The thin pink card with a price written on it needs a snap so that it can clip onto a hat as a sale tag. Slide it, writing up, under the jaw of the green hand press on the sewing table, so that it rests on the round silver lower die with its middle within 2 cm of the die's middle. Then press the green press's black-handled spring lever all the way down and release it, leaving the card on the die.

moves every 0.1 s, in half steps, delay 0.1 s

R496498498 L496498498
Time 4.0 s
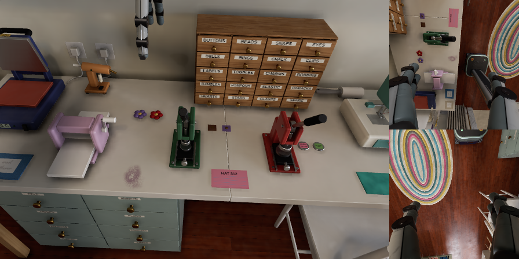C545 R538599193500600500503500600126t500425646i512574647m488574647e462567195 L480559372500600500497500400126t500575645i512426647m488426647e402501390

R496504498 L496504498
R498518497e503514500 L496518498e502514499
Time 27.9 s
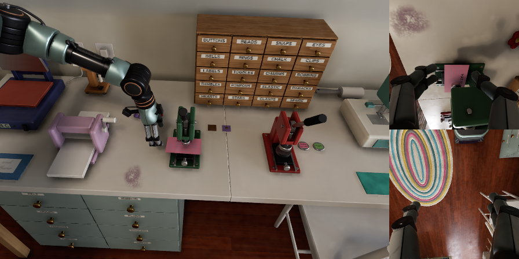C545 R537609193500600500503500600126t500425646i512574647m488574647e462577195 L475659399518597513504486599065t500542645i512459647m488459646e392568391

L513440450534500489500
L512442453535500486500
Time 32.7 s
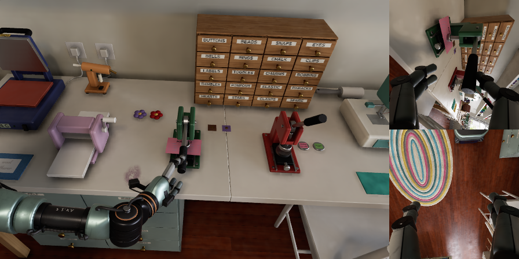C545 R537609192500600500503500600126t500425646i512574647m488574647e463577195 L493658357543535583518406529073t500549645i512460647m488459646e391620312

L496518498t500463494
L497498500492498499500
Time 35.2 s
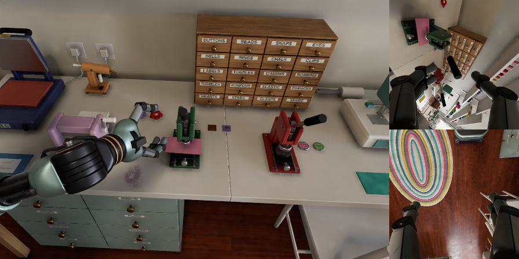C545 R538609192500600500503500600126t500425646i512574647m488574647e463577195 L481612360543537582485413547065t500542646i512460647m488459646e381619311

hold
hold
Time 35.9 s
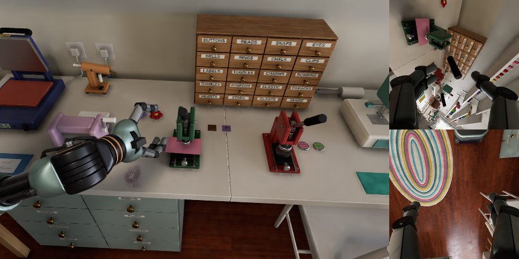C545 R538609192500600500503500600126t500425646i512574647m488574647e462577195 L481613360543537582485413547065t500542646i512460647m488459646e381619311

done
